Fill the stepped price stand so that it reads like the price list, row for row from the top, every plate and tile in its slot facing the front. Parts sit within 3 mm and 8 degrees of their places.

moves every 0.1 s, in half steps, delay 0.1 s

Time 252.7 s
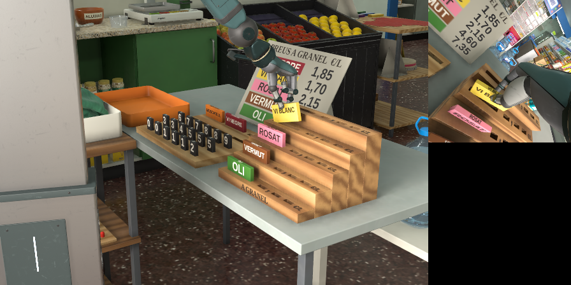C519 R547609637512599492587494549001t515535624i516558625m506544564e460495603

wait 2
R499502502
R497506503501500498500
R496508505
R496510505
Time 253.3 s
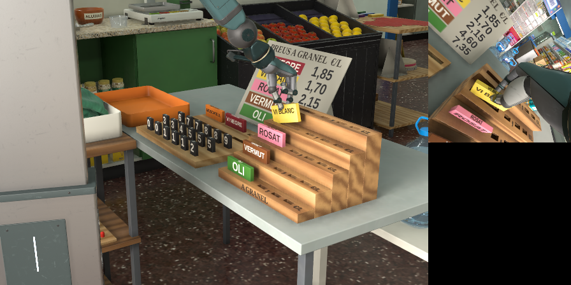C519 R547610638512599492587494549001t515535624i516558625m506544564e460496603

R500510500
R502508496
R502510494
R502510494
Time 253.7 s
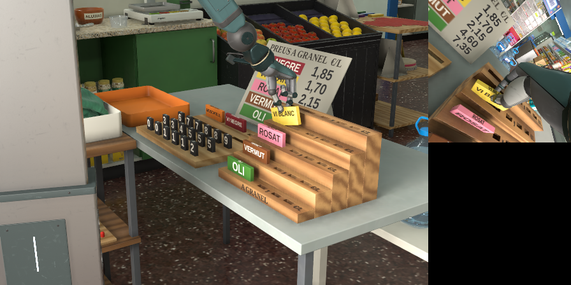C519 R547611638512599492587493549001t515535624i516558625m506544564e461497604

R504512495498500499500
R505512493
R503510493
R503508493
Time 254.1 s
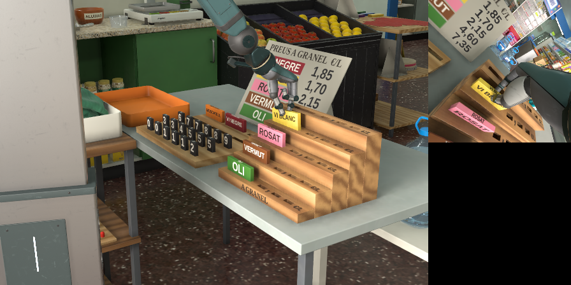C519 R548614636513599491587493549001t515535624i516558625m506544564e462498603

hold
hold
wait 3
Rt501505499i501495499
R499500497t500501500i500499500
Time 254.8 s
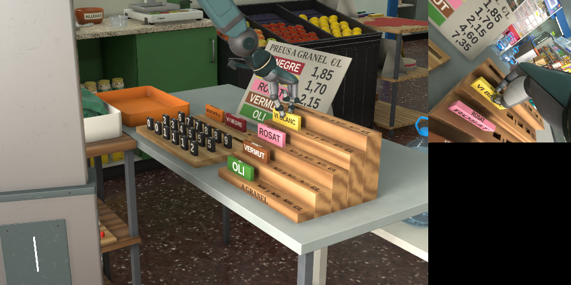C519 R548614636513599491587493549001t515535624i516558625m506544564e462499603

Rt500498500i500501500
R496498498t500496500i500503500
R496488498t500493500i499507500m500500501
R493474501t500493500i499508500m500499505
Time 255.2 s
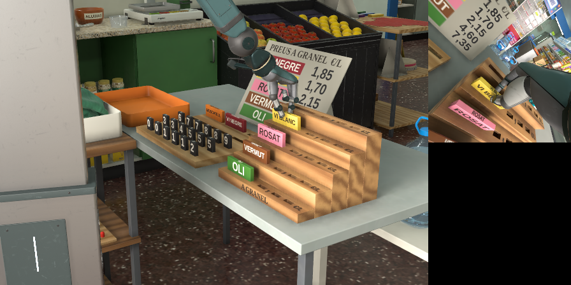C519 R548614635513599491587493549005t515532624i516560626m506544564e462498603

R484462517502500501500t500496500i499506500m500500504
R476458538506500502500i500502500m500500503
R469474565509500506500m500500502
R465496585511500509500m500500502
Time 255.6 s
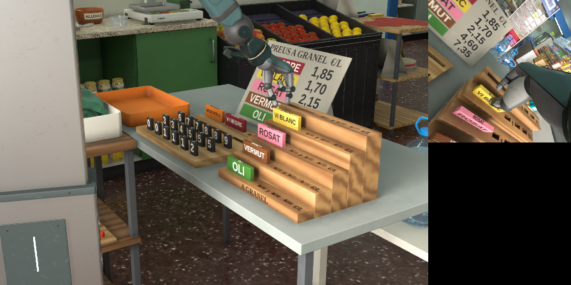C519 R544607641512599494587493549013t515527624i515566626m506544569e458493604

R464516598513500510500m500500502
R466528600514502508500m500500502
R466534600514502508500m500500502
R466536599514502508500m500500502
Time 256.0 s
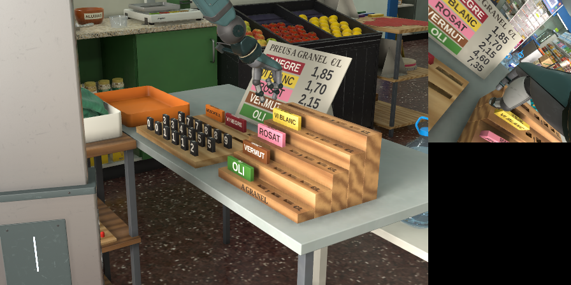C519 R537610660506600503588494548013t515527624i515566626m506543571e457496611

R466534599512500507500m500500502
R466536600512500507500m500500502
R464536600512500507500m500500502
R464536598512502507500
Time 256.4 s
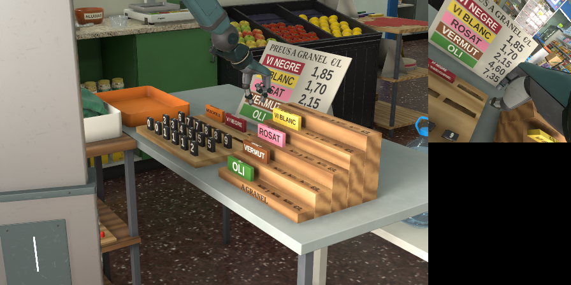C519 R530618681500599511588495547013t515527624i515566626m506543573e456503621

R464536598512502507500
R466536599512502507500
R466538599512500507500
R466540594513500505500
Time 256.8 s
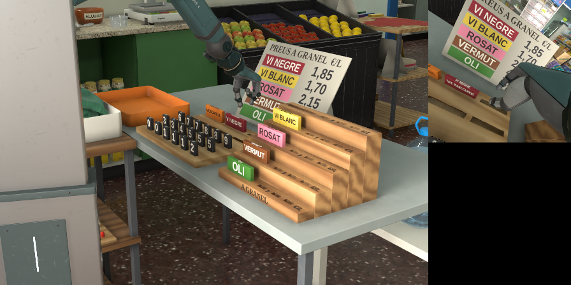C519 R524624699495598519589496546013t515527624i515566626m506543574e455513631

R470542583511500505500
R477540566509500504500
R484536543
R489528526504500502500
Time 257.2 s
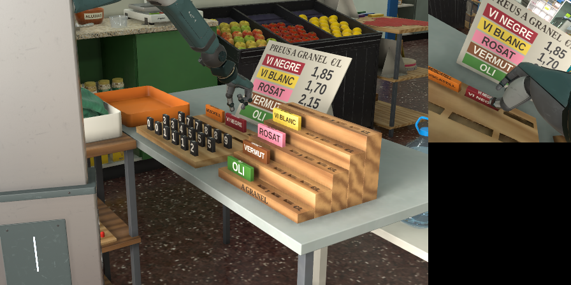C519 R518634717491596526589497545013t515527624i515566626m506543574e453526639

R495516511
R498506504
hold
hold
hold
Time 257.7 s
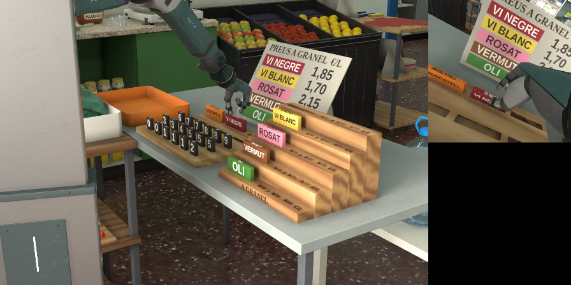C519 R517637720490596527589497545013t515527624i515566626m506543574e453531641

R500512500t500505500i500494500
R500524500
R500530500t500505500i500494500
R500524500t500504500i500494500
R500512500t500504500i501494500
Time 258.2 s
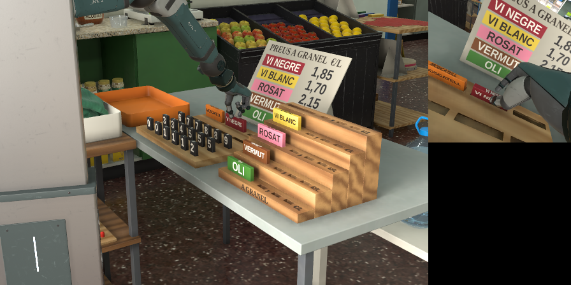C519 R517641720490596527589497545006t515532624i516561626m506543574e453534641

Rt500504500i501493500
Rt500501500i500497499
Rt501505498i501493497m500500499
R500502500t501508497i502492496m500500497
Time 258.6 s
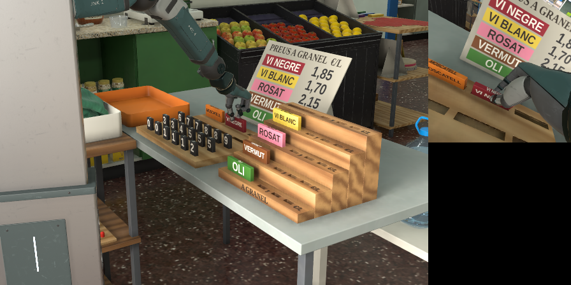C519 R517642720490596527589496545002t515533625i516557627m506543574e453535641

Ri501493497
R501498498t500509498i501492498m500500497
R504490495m500500497
R509480489499500497500t501508498m500500497
